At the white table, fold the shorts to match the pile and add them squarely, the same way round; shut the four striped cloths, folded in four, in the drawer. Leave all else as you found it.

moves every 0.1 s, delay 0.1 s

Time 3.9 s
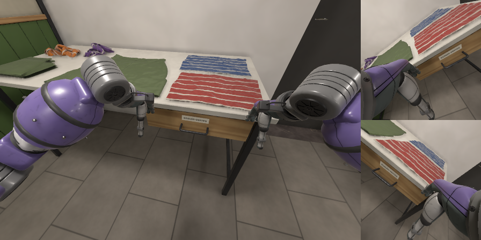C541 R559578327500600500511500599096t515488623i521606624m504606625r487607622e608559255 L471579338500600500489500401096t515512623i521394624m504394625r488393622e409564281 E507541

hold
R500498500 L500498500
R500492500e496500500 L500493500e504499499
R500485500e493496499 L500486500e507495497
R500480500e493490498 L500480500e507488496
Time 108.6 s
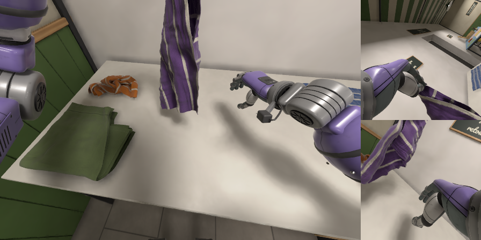C552 R548579336489591541476458587050t515514625i521580625m504580625r488580621e612569246 L502491343554562557431571488000t514451621i522445625m505448624r487450621e424540296 E500552

hold
hold
hold
hold
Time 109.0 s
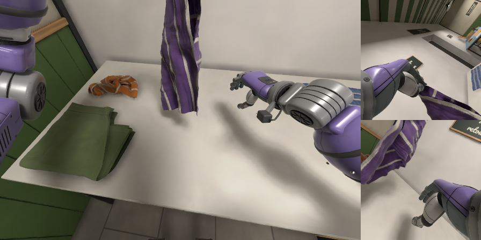C552 R548579336489591541476458587050t515514625i521580625m504580625r488580621e612569246 L502491343554562557431571488000t514451621i522445625m505448624r487450621e424540296 E500552

hold
hold
hold
hold
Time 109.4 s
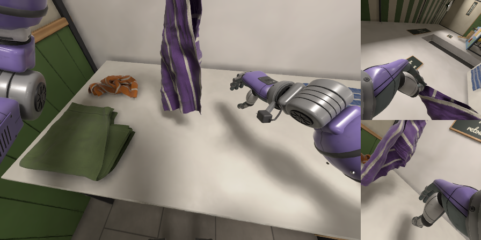C552 R548579336489591541476458587050t515514625i521580625m504580625r488580621e612569246 L502491343554562557431571488000t514451621i522445625m505448624r487450621e424540296 E500552

hold
hold
hold
hold
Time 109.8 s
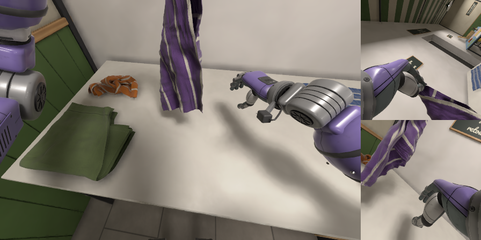C552 R548579336489591541476458587050t515514625i521580625m504580625r488580621e612569246 L502491343554562557431571488000t514451621i522445625m505448624r487450621e424540296 E500552

hold
hold
hold
hold
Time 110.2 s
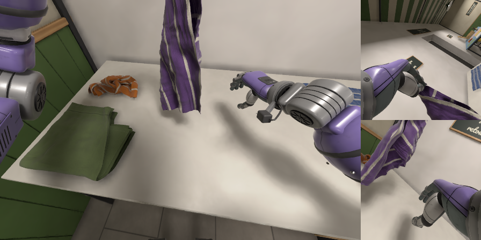C552 R548579336489591541476458587050t515514625i521580625m504580625r488580621e612569246 L502491343554562557431571488000t514451621i522445625m505448624r487450621e424540296 E500552

hold
hold
hold
hold
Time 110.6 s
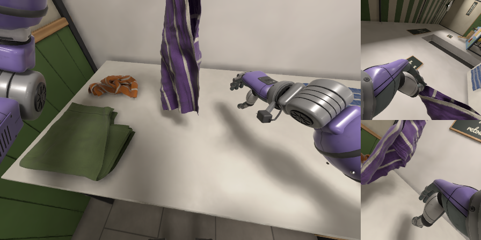C552 R548579336489591541476458587050t515514625i521580625m504580625r488580621e612569246 L502491343554562557431571488000t514451621i522445625m505448624r487450621e424540296 E500552

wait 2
R500500500500501503500 L501500502500499500500
R501499501500503506500 L501500505500497500500
R502499501500505508500 L501500509500496500500
R502499502500506510500t500499500m500501500 L501501511500495500500
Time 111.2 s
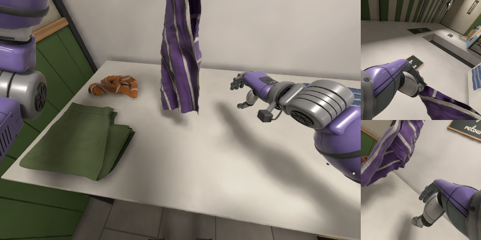C552 R548579337486590541480457588050t515514625i521580625m504580625r488580621e612570245 L502491344553562558431571486000t514451621i522445625m505448624r487450621e425540296 E500552

R502498502500506512500 L501501511500494500500
R502498502500506512500i500501500r500501500 L501501511500494500500
R502499502500507512500 L502500512500494500500
R502499502499507512500t500499500 L502500512500494500500
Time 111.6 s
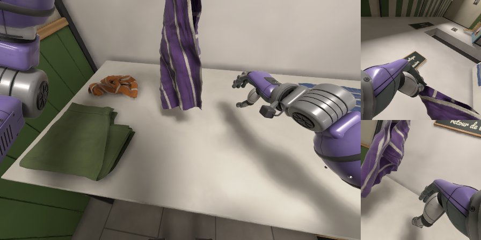C552 R548578337475587543495455589052t515514625i521580625m504581625r488580621e610573242 L502491349548562562433571480000t514451621i522445625m505448624r487450621e426539296 E500552

R502499502500506512500 L502501512500494500500
R502499501500506512500m500501500r500501500 L501501512501494500500
R501498501500507512500 L501501511501494500500
R501498502500507512500t500499500i500501500 L502501511500494500500t506470481
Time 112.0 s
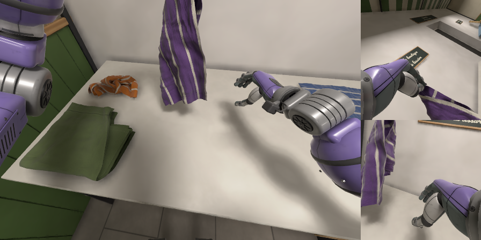C552 R549578338463582545512456589053t515513624i521580625m504581625r488581621e607578239 L503492354542562566435571475000t514451621i522445625m505448624r487450621e428538297 E500552

R501499502500506512500 L502501512500494500500
R502499502500506512500 L502500512500494500500
R502499501500507512500 L502500511500494500500
R501499501500507512500t500499500i500501500m500501500r500501500 L501501512500494500500
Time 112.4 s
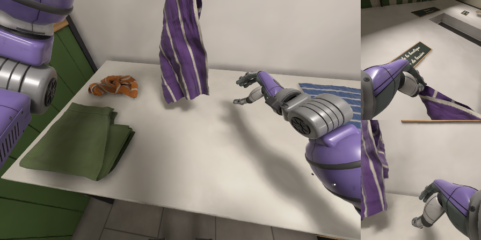C552 R549577339454574549528460587054t515512624i521581625m504581625r487582621e602584237 L503492360536562570437571469000t514451621i522445625m505448624r487450621e430538298 E500552

R501499502500506512500 L501501512500494500500
R501500502499506512500m500501500r500501500 L502501512500494500500
R502499502499507512500 L502501512500494500500
R501499501500507512500t500499500i500501500m500501500r500501500 L501501511501494500500
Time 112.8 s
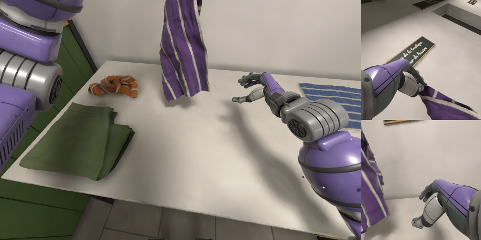C552 R549576340446565553544468584055t515512624i521582625m504582625r487583621e596589235 L504492365530562572440571463000t514451621i522445625m505448624r487450621e433537299 E500552

R501499501500506512500 L501500511501494500500
R501499501500506512500e486510496 L502501512500494500500
R501499502500507512500 L502501512500495500500
R501499502500507512500t500499500i500501500m500501500r500501500 L502501512500494500500
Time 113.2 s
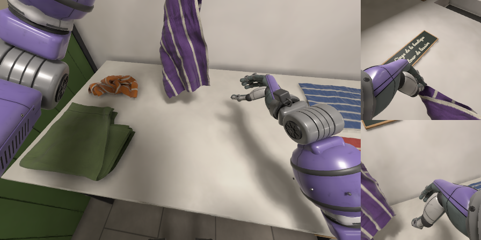C552 R550575341440555559557477579057t515511625i521583625m504583625r487583621e589594233 L504493370523562575444571459000t514451621i522445625m505448624r487450621e436536300 E500552

R500500501500506512500 L501500512500494500500
R501500501500506512500 L501501512500494500500
R501499501500507512500 L502501512500494500500e505494501
R501499502500506511500 L502500511500494500500e502491501
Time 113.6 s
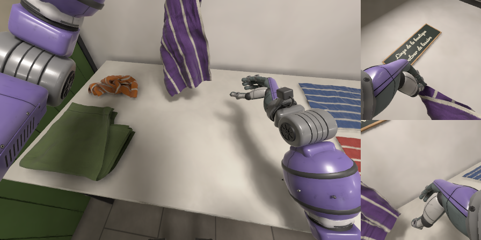C552 R550574342437543564567489573058t515510625i521584625m504584625r487584621e581599232 L504493376517562576447571454000t514451621i522445625m505448624r487450621e440534301 E500552

R500499501500505510500 L501500509500495500500e501491501
R500499501500504507500 L501501507500497500500e499494500
R500499501500502503500
hold
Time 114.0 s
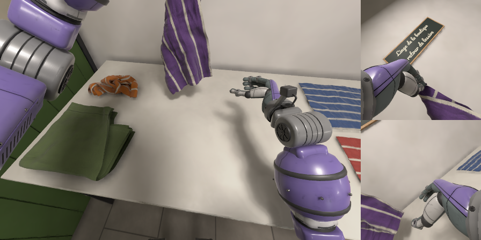C552 R550573342437534569574499568058t515510625i521584625m504584625r487584621e574602232 L505493380512562577451571450000t514451621i522445625m505448624r487450621e440530301 E500552

hold
L500500500
hold
hold
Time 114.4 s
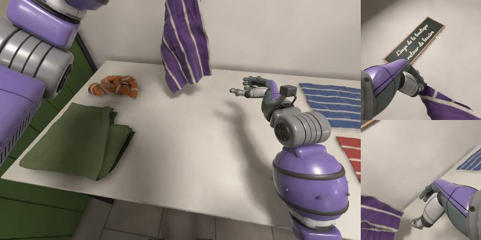C552 R550573342437534570574500567058t515510625i521584625m504584625r487584621e573602232 L505493380512562577451571450000t514451621i522445625m505448624r487450621e440530301 E500552

hold
hold
hold
hold
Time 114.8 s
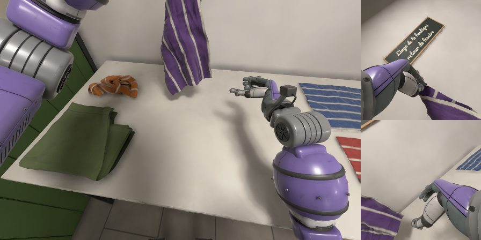C552 R550573342437534570574500567058t515510625i521584625m504584625r487584621e573602232 L505493380512562577451571450000t514451621i522445625m505448624r487450621e440530301 E500552

hold
hold
hold
hold
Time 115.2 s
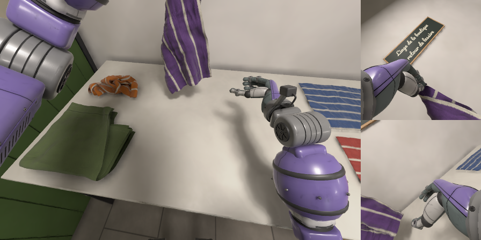C552 R550573342437534570574500567058t515510625i521584625m504584625r487584621e573602232 L505493380512562577451571450000t514451621i522445625m505448624r487450621e440530301 E500552

hold
hold
hold
hold
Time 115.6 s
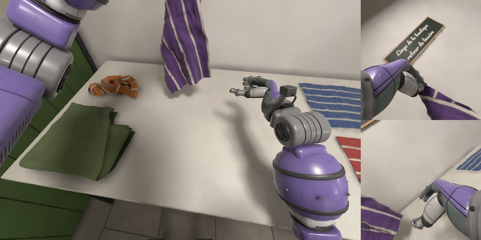C552 R550573342437534570574500567058t515510625i521584625m504584625r487584621e573602232 L505493380512562577451571450000t514451621i522445625m505448624r487450621e440530301 E500552

hold
hold
hold
hold
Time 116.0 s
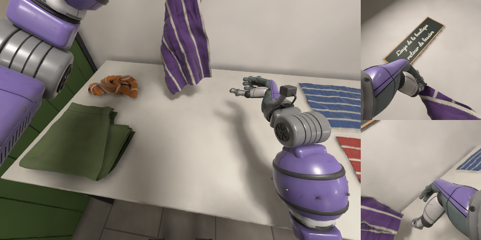C552 R550573342437534570574500567058t515510625i521584625m504584625r487584621e573602232 L505493380512562577451571450000t514451621i522445625m505448624r487450621e440530301 E500552

hold
hold
hold
hold
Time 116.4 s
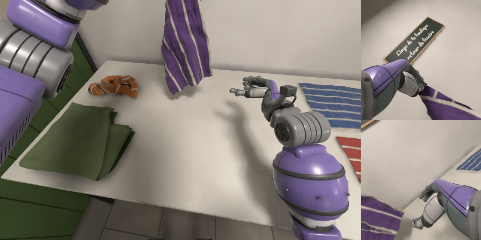C552 R550573342437534570574500567058t515510625i521584625m504584625r487584621e573602232 L505493380512562577451571450000t514451621i522445625m505448624r487450621e440530301 E500552

hold
hold
hold
hold
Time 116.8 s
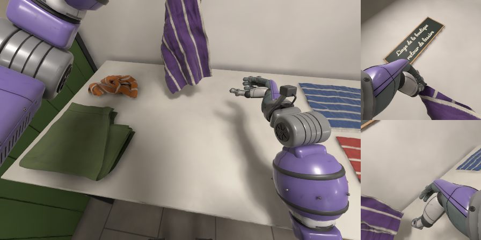C552 R550573342437534570574500567058t515510625i521584625m504584625r487584621e573602232 L505493380512562577451571450000t514451621i522445625m505448624r487450621e440530301 E500552

hold
hold
hold
hold
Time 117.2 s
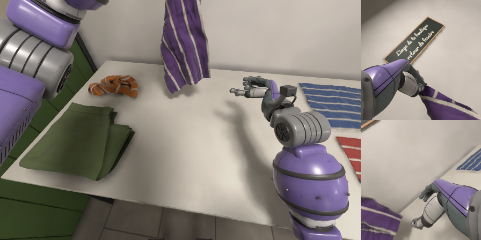C552 R550573342437534570574500567058t515510625i521584625m504584625r487584621e573602232 L505493380512562577451571450000t514451621i522445625m505448624r487450621e440530301 E500552

hold
hold
hold
hold
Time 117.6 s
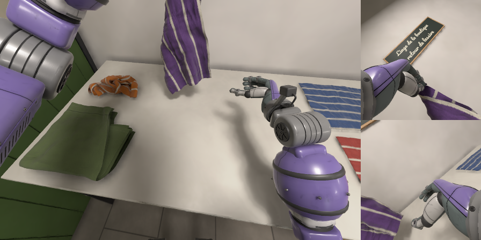C552 R550573342437534570574500567058t515510625i521584625m504584625r487584621e573602232 L505493380512562577451571450000t514451621i522445625m505448624r487450621e440530301 E500552

hold
hold
hold
hold
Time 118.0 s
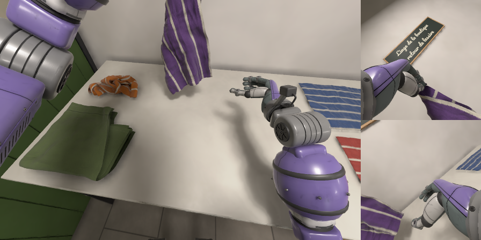C552 R550573342437534570574500567058t515510625i521584625m504584625r487584621e573602232 L505493380512562577451571450000t514451621i522445625m505448624r487450621e440530301 E500552

hold
hold
hold
R498501504500499501500
R496501510501497501500r500499500
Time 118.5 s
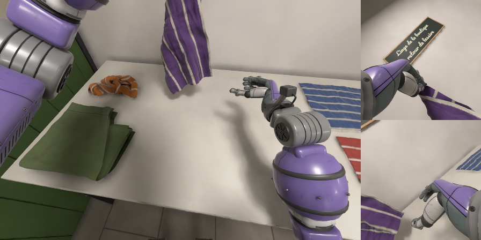C552 R550573343437534569574500567058t515510625i521584625m504584625r487584621e573602232 L505493380512562577451571450000t514451621i522445625m505448624r487450621e440530301 E500552

R494501517501494502500t501505500i500497500m500499500
R493502521502493502500t500502500i500498500m500498500r500498500
R492502523502492502500t501506500i500497500r500498500
R491502523502492502500t501512499i500493500m500495500r500497500
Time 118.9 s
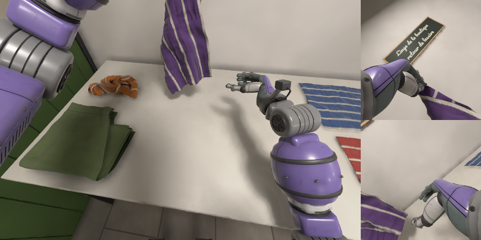C552 R547574350430531564568500574054t515513625i521582625m504583625r487583621e575600237 L505493380512562577451571450000t514451621i522445625m505448624r487450621e440530301 E500552

R491502523502492502500t500501500i500499500m500499500r500498500
R491503522502493502500t500506499i500495499m500496499r500497500e511490519
R490503521501494502500t499495500i500501500m500499500r500498500e508491518
R489503520501495501500t500499500i500498500m500498500r500498500
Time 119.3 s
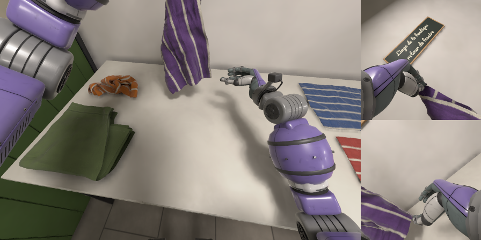C552 R543575360422527557559500581043t515520624i521576625m504579625r487580621e580597245 L505493380512562577451571450000t514451621i522445625m505448624r487450621e440530301 E500552

R485504517501497501500t500501500m500500501r500497500
R482506513t500509499i500495500m500498500r500495500
R480507512500500500500t500502500i500497500m500495500
R482506512t500508499i500495499m500496499r500496500
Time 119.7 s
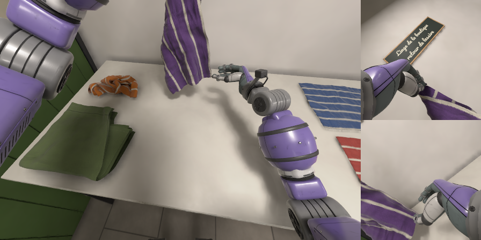C552 R536577366419525554555500583038t515523624i521574625m504577625r487575622e577595252 L505493380512562577451571450000t514451621i522445625m505448624r487450621e440530301 E500552

R485505511t500498501i500499500m500498500r500498500
R489503508t500502500i500498500m500499500
R494502504t501511497i500493499m500496499
Rt500498500i500501500m500498500
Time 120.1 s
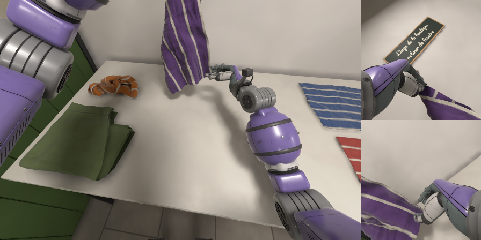C552 R530579371420526554555500583033t515525624i521571625m504574625r488573621e571596256 L505493380512562577451571450000t514451621i522445625m505448624r487450621e440530301 E500552

hold
Rm500501501
Rt500498501i500500501m500499501r500498500
Rt500504500i500498500m500499500
Rt500502500i500499500m500498500
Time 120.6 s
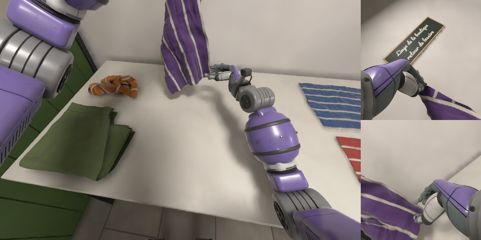C552 R530579371420526554556500583035t515522624i521572625m504572625r488572621e570596256 L505493380512562577451571450000t514451621i522445625m505448624r487450621e440530301 E500552

Rt500502500i500498500r500497500
Rt501512497i500493499m500495499
Rt500501500i500499500m500498500
Rt500504499i500497499m500498499r500496500
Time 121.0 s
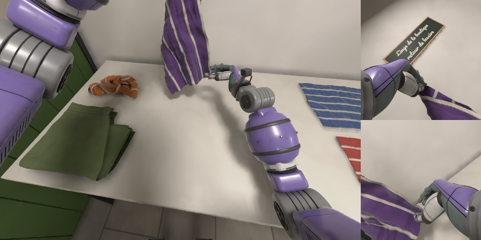C552 R530579371420526554556500583026t515528624i521568625m504569625r488569621e570596256 L505493380512562577451571450000t514451621i522445625m505448624r487450621e440530301 E500552

Rt501514496i500491498m500495499
Rt500498500i500499500m500499500
Rt501509497i500495499m500496499
Rt499492503i500503502m500500501r500498500
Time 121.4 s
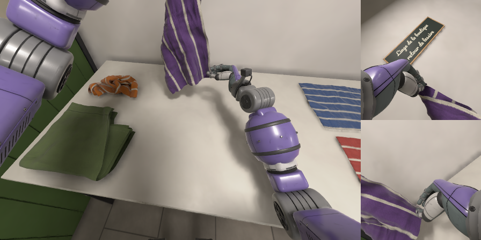C552 R530579371420526554556500583011t516537621i521562624m504565624r488565621e570596256 L505493380512562577451571450000t514451621i522445625m505448624r487450621e440530301 E500552

Rt499497502i500499501m500497501r500497500
Rt500499501m500499500
Rt502518494i500489497m500494498
Rt500502501i500497500m500496500r500497500
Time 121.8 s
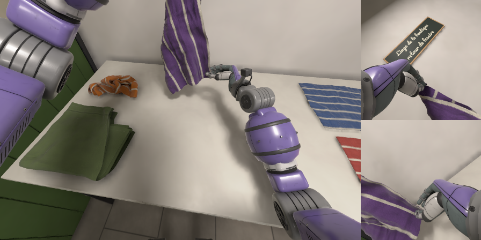C552 R530579371420526554556500583015t515533624i521562625m504563625r488563621e570596256 L505493380512562577451571450000t514451621i522445625m505448624r487450621e440530301 E500552

Rt500502500i500498499m500499500
Rt499492503i500502501m500501501
Rt500503499i500498500m500499500r500496500
Rt501516494i500491497m500495498r500495500
